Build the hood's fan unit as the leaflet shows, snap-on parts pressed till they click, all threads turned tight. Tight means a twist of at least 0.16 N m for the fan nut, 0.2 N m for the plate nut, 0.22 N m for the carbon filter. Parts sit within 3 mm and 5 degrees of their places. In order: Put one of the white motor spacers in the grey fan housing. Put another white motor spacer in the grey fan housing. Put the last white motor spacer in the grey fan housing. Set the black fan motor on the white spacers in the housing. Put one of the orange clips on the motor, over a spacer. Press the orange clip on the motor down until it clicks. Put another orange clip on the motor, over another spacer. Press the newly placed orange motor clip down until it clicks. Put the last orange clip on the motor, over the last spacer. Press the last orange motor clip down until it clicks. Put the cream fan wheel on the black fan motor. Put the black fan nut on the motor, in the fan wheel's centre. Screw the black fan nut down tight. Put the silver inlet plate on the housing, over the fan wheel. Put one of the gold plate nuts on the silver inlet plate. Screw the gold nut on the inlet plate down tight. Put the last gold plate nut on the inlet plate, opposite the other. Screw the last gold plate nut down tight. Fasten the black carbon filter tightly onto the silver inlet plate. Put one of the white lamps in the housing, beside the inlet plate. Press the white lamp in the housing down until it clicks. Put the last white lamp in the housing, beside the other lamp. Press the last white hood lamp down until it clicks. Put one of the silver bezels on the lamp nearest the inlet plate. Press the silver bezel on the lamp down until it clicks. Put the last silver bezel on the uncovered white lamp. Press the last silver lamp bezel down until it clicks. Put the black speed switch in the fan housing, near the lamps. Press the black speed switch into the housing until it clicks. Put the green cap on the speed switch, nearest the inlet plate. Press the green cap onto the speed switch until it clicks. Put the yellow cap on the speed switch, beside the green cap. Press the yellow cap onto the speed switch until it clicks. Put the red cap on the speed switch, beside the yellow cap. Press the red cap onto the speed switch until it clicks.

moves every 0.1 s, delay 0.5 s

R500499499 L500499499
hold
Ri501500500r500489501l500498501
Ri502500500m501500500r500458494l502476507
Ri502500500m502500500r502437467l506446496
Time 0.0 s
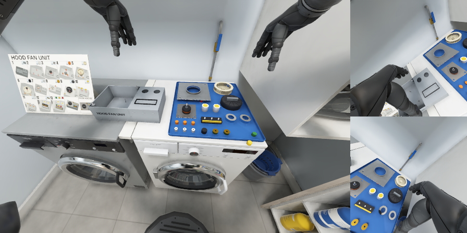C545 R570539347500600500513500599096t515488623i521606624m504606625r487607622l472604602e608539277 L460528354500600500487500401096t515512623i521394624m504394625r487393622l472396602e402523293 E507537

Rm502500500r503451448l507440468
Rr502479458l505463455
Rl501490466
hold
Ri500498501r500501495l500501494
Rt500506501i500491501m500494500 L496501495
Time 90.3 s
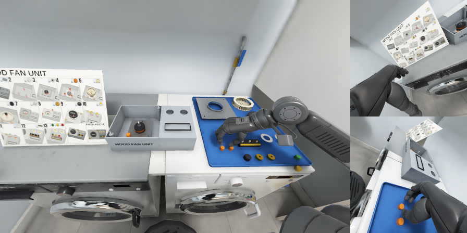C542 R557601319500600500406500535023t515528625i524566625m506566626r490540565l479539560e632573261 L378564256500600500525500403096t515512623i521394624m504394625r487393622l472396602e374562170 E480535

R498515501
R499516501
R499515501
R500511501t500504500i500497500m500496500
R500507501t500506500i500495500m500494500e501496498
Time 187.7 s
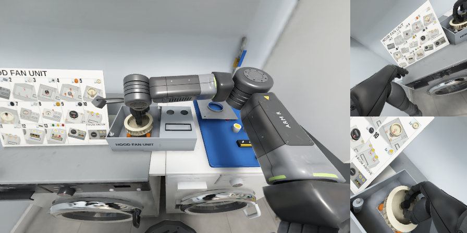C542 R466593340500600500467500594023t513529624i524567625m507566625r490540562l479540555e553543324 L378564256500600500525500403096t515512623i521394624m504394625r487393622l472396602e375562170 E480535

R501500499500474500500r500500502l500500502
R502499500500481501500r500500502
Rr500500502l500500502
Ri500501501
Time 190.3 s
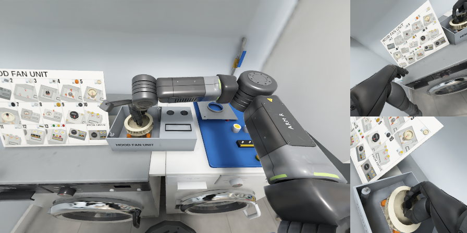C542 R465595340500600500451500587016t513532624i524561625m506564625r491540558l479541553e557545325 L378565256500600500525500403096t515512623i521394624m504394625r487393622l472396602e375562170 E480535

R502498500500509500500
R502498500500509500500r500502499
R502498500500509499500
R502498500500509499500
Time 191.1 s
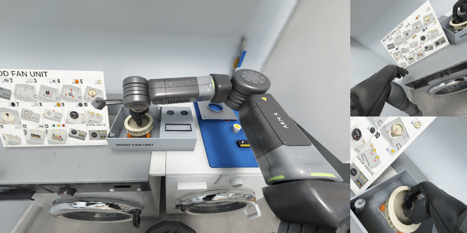C542 R465595340500600500471500596016t511532624i525561625m506565625r490543556l478542551e552544325 L378565256500600500525500403096t515512623i521394624m504394625r487393622l472396602e375562170 E480535

R502498500500509500500e492496499
R502499500500509500500
R502499500500509499500
R503498499500509499500t503526489
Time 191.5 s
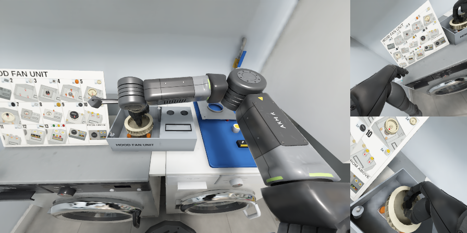C542 R465595340500600500480500598016t511532623i525561625m506565625r490543556l478542551e549544325 L378565256500600500525500403096t515512623i521394624m504394625r487393622l472396602e375562170 E480535

R504498499500509500500
R504498499500509500500
R504498499500509499500t503525490i497490496
R504498499500509499500
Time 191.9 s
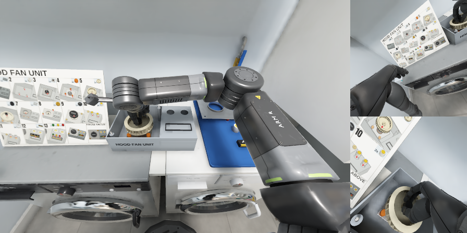C542 R465594340500600500491500600014t519533624i524559624m506564625r490543556l478542551e547543324 L378564256500600500525500403096t515512623i521394624m504394625r487393622l472396602e376561170 E480535

R504498499500509500500
R504498499499509500500
R504498499499508500500t504524490i498491497
hold
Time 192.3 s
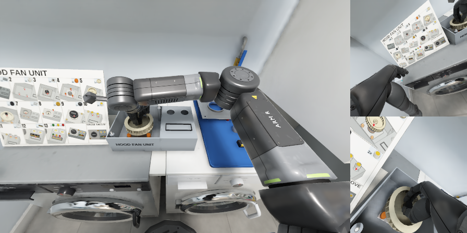C542 R465594340500600500502500600014t517533624i524559624m506565625r490543556l478542551e544543323 L379564256500600500525500403096t515512623i521394624m504394625r487393622l472396602e376561170 E480535

hold
R505498499500501499500
hold
hold
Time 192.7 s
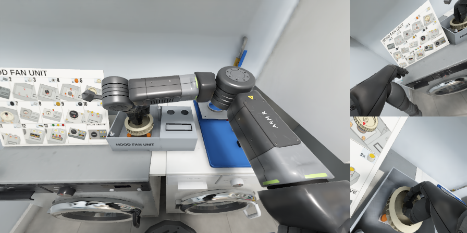C542 R464594340500600500512500599015t515533624i523559624m506565625r490543556l478542551e541543323 L379564256500600500525500403096t515512623i521394624m504394625r487393622l472396602e376561170 E480535

R505498499500503500500t505523491i498492497
R505498499500506500500e494496498
R505498499500508499500
R505498499500509499500i498493497
R505499498499509499500
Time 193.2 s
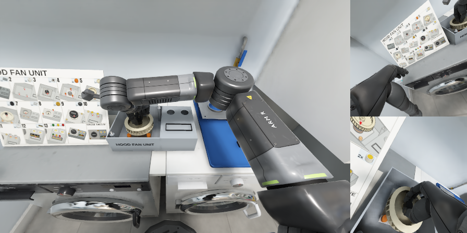C542 R464594340500600500513500599015t515533624i523559624m507566625r490543556l478542551e541543323 L379564256500600500525500403096t515512623i521394624m504394625r487393622l472396602e376561170 E480535

R505499498499509500500
R505498498499508500500
R505498498500508499500t506525490i498492497m499482492e492494497
R505499498500509499500e491491496
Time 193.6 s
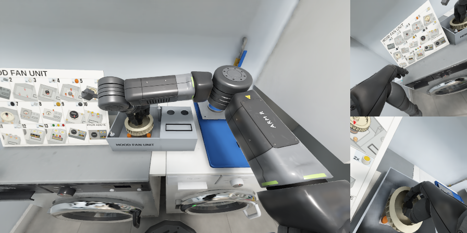C542 R464594340500600501521499598015t515533624i523559624m507566625r490543556l478542551e539542322 L379565256500600500525500403096t515512623i521394624m504394625r487393622l472396602e376562170 E480535

R505498498500509499500e490489495
R505498498499509500500m497481491e493492496
R505499498499508500500t503525490i499491497m497479491e493492496
R505498497499508500500t497521491m498479490e492493496
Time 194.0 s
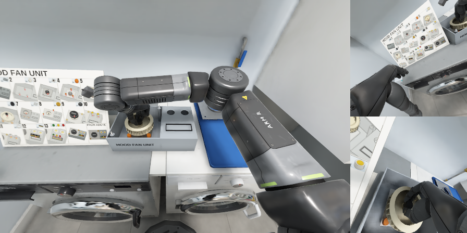C542 R464594340500600500530500595015t514533624i523559624m507566625r490543556l478542551e537542322 L379564256500600500525500403096t515512623i521394624m504394625r487393622l472396602e376561170 E480535

R506498497500508499500e491491495
R505498495499506499500t495511495i499495498m500486495
Rt494505498i499494498m500490496
Rt493501500i499496499m500493498
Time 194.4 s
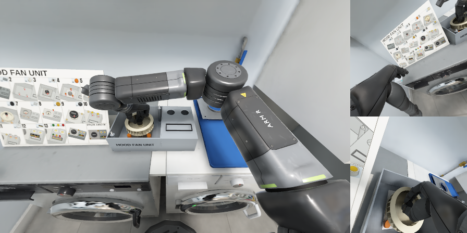C542 R464594340499600500541500591004t523541622i523555623m506564625r490543556l478542551e534538320 L379564255500600500525500403096t515512623i521394624m504394625r487393622l472396602e376561169 E480535

Rt493497502i500497499m500495498
Rt492494503i500498500m500496499
Rt492493503i500498500m500497499
Rt491487504i500502500m499501500r500500503l501498502
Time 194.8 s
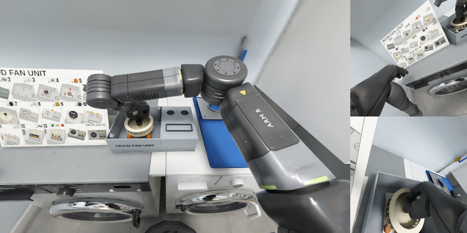C542 R465594340500600500547500588000t524549619i523557624m506560625r490543556l478542551e532536319 L379564255500600500525500403096t515512623i521394624m504394625r487393622l472396602e376562169 E480535

Rt491480504i500508500m499506500r500496505l501497504
Rt491478505i500509500m500508500r500497509l501498507
Rt489475505i500507500l500499506
Rt487480503
Rt492490500r500500502l500500502
Rt499500500r500500501
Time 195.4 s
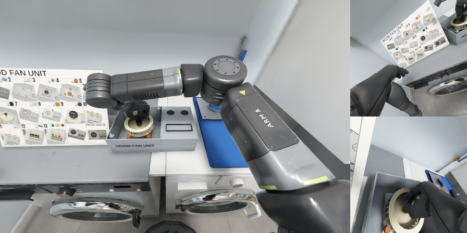C542 R465594341500600500548500588000t525547620i524561625m506562625r490542559l479540553e532536319 L379564255500600500525500403096t515512623i521394624m504394625r487393622l472396602e376562169 E480535

R501500500500496500500t503505500
R501500499500489500500
R502499499500476500500
R502499499500459501500
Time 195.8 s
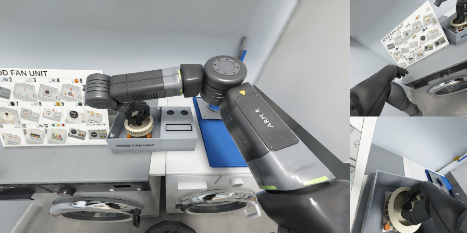C542 R465594340500600500547500588032t513521625i524568625m507569625r490540565l479539559e531536320 L378564256500600500525500403096t515512623i521394624m504394625r487393622l472396602e375562170 E480535

R503498500500447501500e547499508
R503498500500441501500
R502498500500440500500
R501499500500441501500e548513503
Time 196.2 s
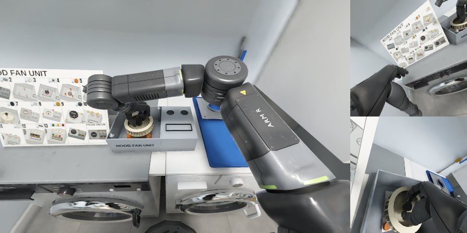C542 R465594340501600500539500592029t515524625i524568625m507569625r490540566l479539560e535536320 L378564256500600500525500403096t515512623i521394624m504394625r487393622l472396602e375561170 E480535

R501498500500450501500t499502499
R501498500500470501500
R501498500500488501500
R500499500
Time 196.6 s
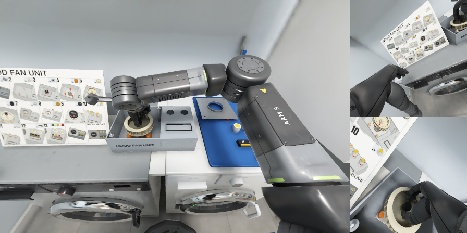C542 R465594340501600500471501596030t516524625i524568625m507569625r490540566l479539560e554538323 L378564256500600500525500403096t515512623i521394624m504394625r487393622l472396602e375561170 E480535

hold
hold
R502499498t500503500
R503499496t500501500i500499500m500498500
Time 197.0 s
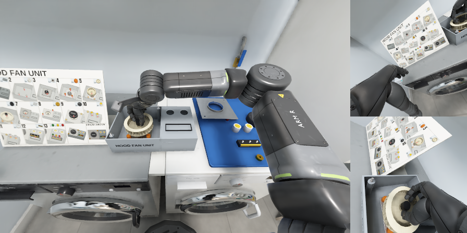C542 R465594340501600500425501566029t515525624i524568625m507569625r490540566l479539560e563541323 L378564256500600500525500403096t515512623i521394624m504394625r487393622l472396602e375562170 E480535

R503499496i500496500m500495500
Rt501499500i500496500m500495500
Ri500495500m500495500
Rt500501500i500498500m500499500
Rt501509498i499497499m499496498r500500499l500500499
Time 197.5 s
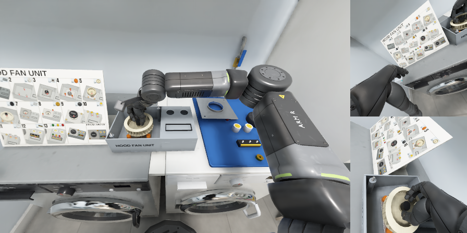C542 R465594340500600500425500566029t514525624i524568625m507569625r490540566l479539560e563541323 L378564256500600500525500403096t515512623i521394624m504394625r487393622l472396602e375562170 E480535

Rt502522494i499491497m499491496r500500497l500500497
R502500499500502500500t503532487i498485494m499485492l501500497
R501499499500505500500t504534485i497483493m499483491r500500497
R501498499500507500500t504534485i497482493m499481491r500500497l501501498
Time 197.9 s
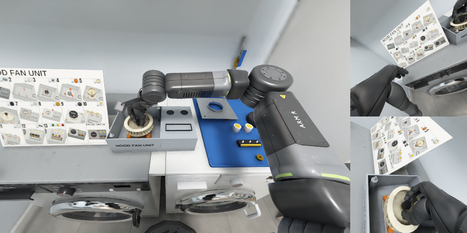C542 R466594339500600500425500566024t515525624i524564626m507564626r490540566l479539560e564541323 L378564256500600500525500403096t515512623i521394624m504394625r487393622l472396602e375562170 E480535

R501498500500508500500r500500497l501500498
R502498500500508500500r500500497l500500498
R501498500500508500500t505534484i497484494r500500497l500500498
R501498499500507500500
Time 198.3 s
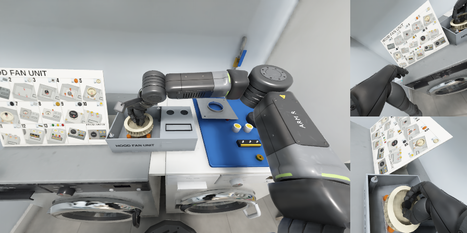C542 R466594339500600500427501569016t515531623i523562624m505563624r490540563l479539557e563541323 L378564256500600500525500403096t515512623i521394624m504394625r487393622l472396602e375561170 E480535

R501498499500507500500r500501498l500501498
R501498499500508500500
R501498500500508500500t506532486m501482492l500501498
R502498500500508500500t507531486r499501499
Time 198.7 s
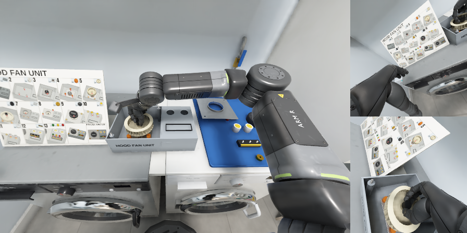C542 R466594339500600500434501575016t514531623i524561625m504562624r490540559l479540554e562540323 L378564256500600500525500403096t515512623i521394624m504394625r487393622l472396602e375561170 E480535

R502498500500507500500
R502498499500508500500t508529487i497485494m502484492r500501499l500501499
R501498499500508500500t508527489i497486495m502485493r500501499
R501498499m501485493r500502499
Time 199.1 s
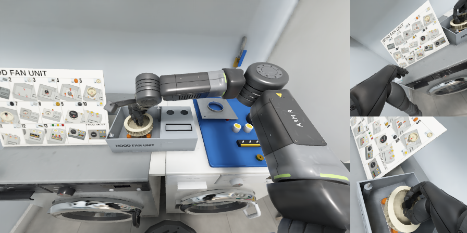C542 R465594339500600500441500581016t512531623i524561625m504562625r490541558l479541552e560540323 L378564256500600500525500403096t515512623i521394624m504394625r487393622l472396602e375561170 E480535

Rt508525490i496487495m500486494
R501498499500501500500t508524491
Rt508523491
Ri497487495
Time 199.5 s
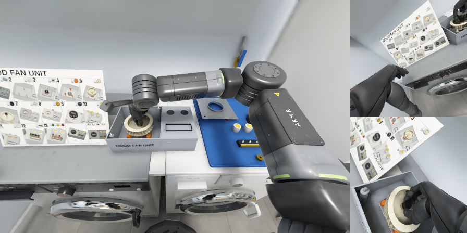C542 R466594339500600500450500587016t512531623i525561625m506562625r490542556l478542551e558539323 L378564256500600500525500403096t515512623i521394624m504394625r487393622l472396602e375561170 E480535

R501498499499501500500t509523491
R501498499499504500500t509525491e497495499
R501498498499506500500
R501498498500508500500t510526490i496486495m499485493
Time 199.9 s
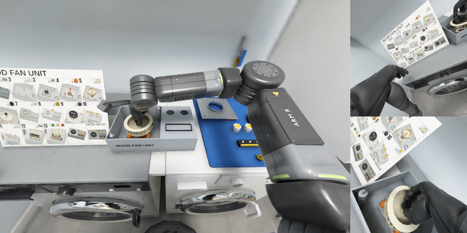C542 R466594339500600501452500588016t512531623i524561625m506562625r490543556l478542550e557539323 L378564256500600500525500403096t515512623i521394624m504394625r487393622l472396602e375561170 E480535

R501498499500508500500
R502498499500508500500
R502498499500508500500
R503498499499508500500
R503498499499508500500t510525490i497488495m500485493
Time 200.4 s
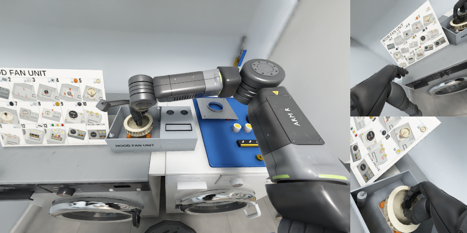C542 R465594339500600500456500590016t512531623i525561625m506563625r490543556l478542550e556537323 L378564256500600500525500403096t515512623i521394624m504394625r487393622l472396602e375561170 E480535

R503498499499508499500
R503498499500509499500
R503498499500509500500
R503498500500508500500t512526489i497487495m499483492
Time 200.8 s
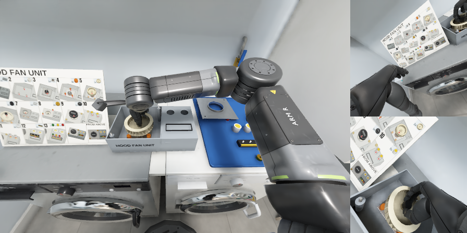C542 R465594339500600500466499594016t513531623i524560625m506563625r490543556l478542550e553537323 L378564256500600500525500403096t515512623i521394624m504394625r487393622l472396602e375561170 E480535

Rt512527489
hold
Rm500483492
hold
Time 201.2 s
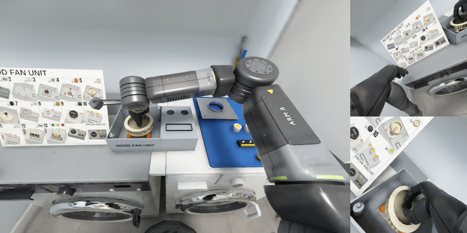C542 R465594338500600500475500597016t513531623i524560625m506564625r490543556l478542550e551536322 L378564256500600500525500403096t515512623i521394624m504394625r487393622l472396602e376561170 E480535

hold
R503498499500503500500
R503498499500506500500
R503498500500508500500
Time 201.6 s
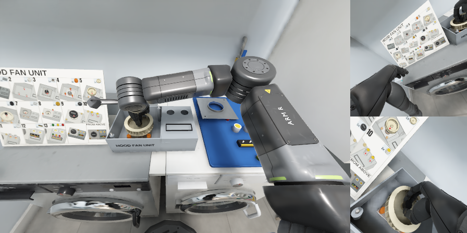C542 R465594339500600500478500598016t513531623i524560625m506563625r490543556l478542550e550536322 L378564256500600500525500403096t515512623i521394624m504394625r487393622l472396602e376561170 E480535

R503498500500509500500
R503498500500509500500
R504498500500509500500t512527489i496486495
R505498499500509499500t502522490m500481491e492496498
R505498499499508499500t492518492i498489496m500483493e492496498
R505498497499508499500t491507497m499485494e491497498
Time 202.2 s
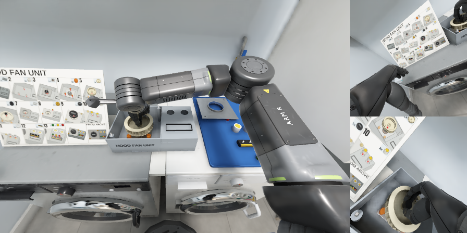C542 R465594338500600500484500599016t513531623i525560625m506564625r490543556l478542550e548536322 L378564256500600500525500403096t515512623i521394624m504394625r487393622l472396602e376561170 E480535

R505498496500508500500t490505499i499491497m498488495e492500499
R505499496500508500500t490502500i499494498m499489496e492500499
R505499497500508500500t489496502i500497499m500492497e493500499
R505499497t489492503i500498499m500494497e495499499
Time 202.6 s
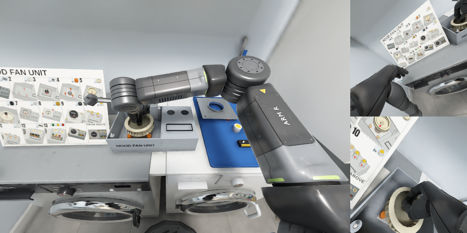C542 R465594339500600500496500600000t528549617i522557624m507560624r490543556l478542550e546536321 L379564256500600500525500403096t515512623i521394624m504394625r487393622l472396602e376561169 E480535

Rt489490504i500499500m500495498
Rt488489504i500501500m500496498l500500501
Rt488488504r500499501
Rt488488504i500501500m500497498r500499502l501499502
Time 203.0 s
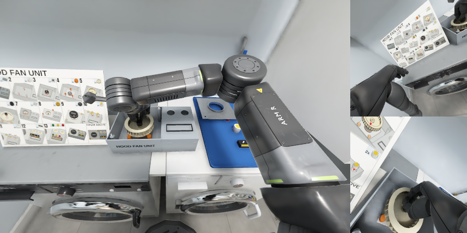C543 R465594339499600500506500600000t527549618i523557624m506561626r490543556l478542550e543535321 L379564255500600500525500403096t515512623i521394624m504394625r487393622l472396602e376561169 E480535

Rt491487505i500501501m500497499
Rt490485505i500505501m500501499r500499504l501498503
Rt490482504i500509500m500506499l501499506
Rt490485502i500510500m500507499r500497504l500498505
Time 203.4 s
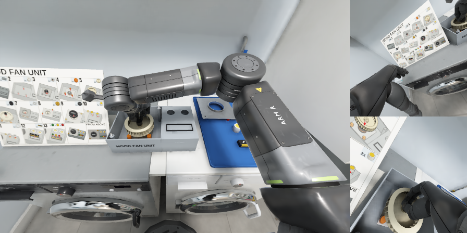C543 R465593339499600501509500600000t527545619i523558624m506561626r490543556l478542551e543535321 L379564255500600500525500403096t515512623i521394624m504394625r487393622l472396602e376561169 E480535

Rt492492500i500508500m500506499r500498504l500500503
Rt496496500m500503500l500500502
Rt499499500i500501500r500500502
hold
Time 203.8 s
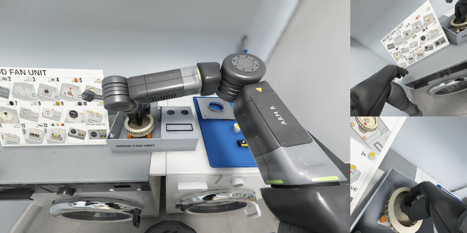C542 R466593338500600500509500600020t521530624i523563625m507565626r490541560l479540555e543535321 L379564255500600500525500403096t515512623i521394624m504394625r487393622l472396602e376561170 E480535

Rr500501501l500500501
Rr500501501
Rr500501501
hold
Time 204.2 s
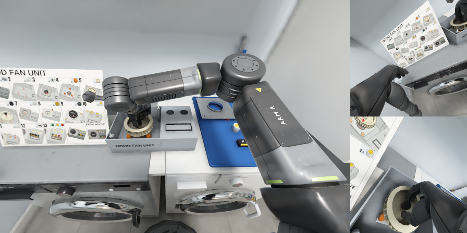C542 R466594339500600500509500600033t514523624i523571625m507571625r490539564l479539559e542535321 L378564256500600500525500403096t515512623i521394624m504394625r487393622l472396602e375561170 E480535

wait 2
R502499499500493500500t500501500
R502499499500483500500t501510498i500496499m500496499r500500499l501500499
R502499499500469500500t500502500i500498500m500498500r499500500l501500500
R502499499500459500500t500509499i500496500m500496499r500500499l500500499e537506504
R502499500500454500500t501518495i499492498m499491497r500500497l500500497
R502498500500452501500t500497500i500501500m500501500r500500501l500500501
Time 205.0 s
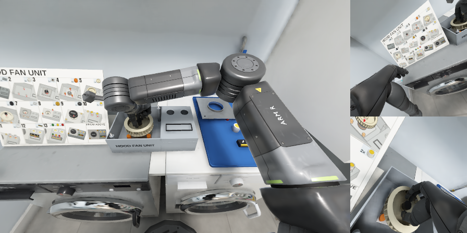C542 R466594339500600500506500600033t515523624i523570625m507571625r490540566l478539560e543535321 L378564256500600500525500403096t515512623i521394624m504394625r487393622l472396602e375561170 E480535

R502498501500451501500t499493501m500503501l500500501e535514501
R501498501500454501500t497492501i501503501r500500502
R501498501500469501500t499496501m500501501
R501498500500486501500t500499500
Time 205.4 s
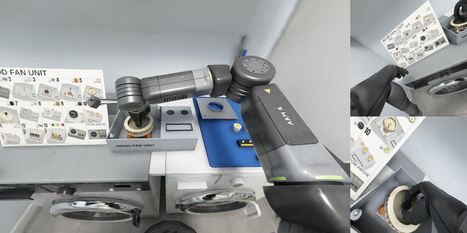C542 R466594338501600500466501594022t515530624i523567625m507567624r490540565l479539559e555537323 L378564256500600500525500403096t515512623i521394624m504394625r487393622l472396602e375561170 E480535

Rt500501500
Ri500499500
hold
R501500500
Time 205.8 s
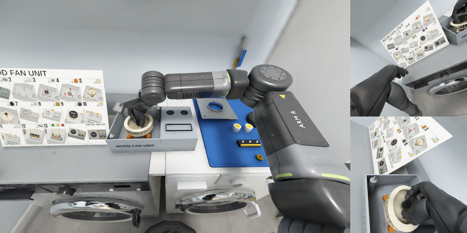C542 R466594339501600500418501557029t515525624i524569625m506569625r490540566l478539559e565543323 L378564256500600500525500403096t515512623i521394624m504394625r487393622l472396602e375562170 E480535

hold
Rt500505500i500495500m500494500
R501499500500499500500
Rt500505500i500494500m500494500
R502499500500500500500t500500499i500499500m500499500
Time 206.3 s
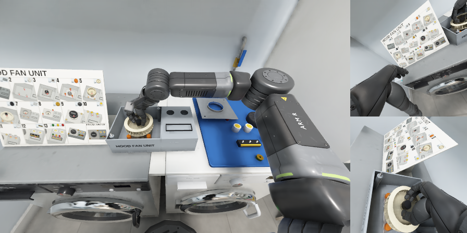C542 R466594339500600500414500552029t515525624i524568625m506569626r490540566l478539559e566543323 L378564256500600500525500403096t515512623i521394624m504394625r487393622l472396602e375562170 E480535

Rt501514496i498493498m500493497r500500499l501500499
Rt503529489i497486495m499486493r500500497l501500497
R501499500500502500500t505538482i497480492m499481490
R501498500500504500500i497480492r500500497l501500497
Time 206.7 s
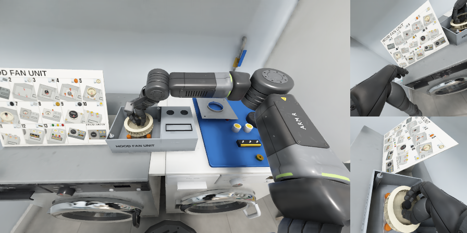C542 R466594339500600500414500551021t515528625i524564626m506564626r490540566l478539559e566543323 L378564256500600500525500403096t515512623i521394624m504394625r487393622l472396602e375562170 E480535

R501498500500506500500i497479492m499481491r500500497
R501498499500507500500l500500498
R501498499500508500500t505535484i496480492m499482491r500500497l500500498
R501498499500508500500t505532486i496483493m499483492l500500498
